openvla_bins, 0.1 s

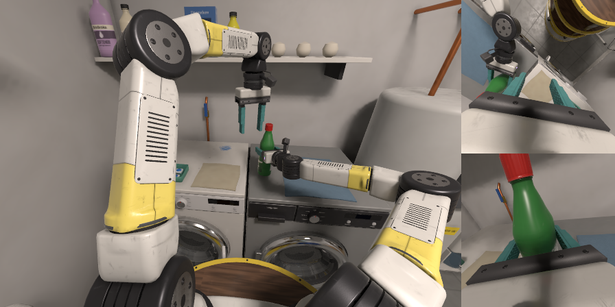R 175 -23 945, -21 -28 93, 98 -10 19, 76. L 74 -92 687, 0 88 48, -93 17 -31, 60. Camera 579, 0 -88 -48

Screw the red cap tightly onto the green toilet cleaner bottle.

132 121 141 128 128 128 153 128 128 128 128 128 128 140
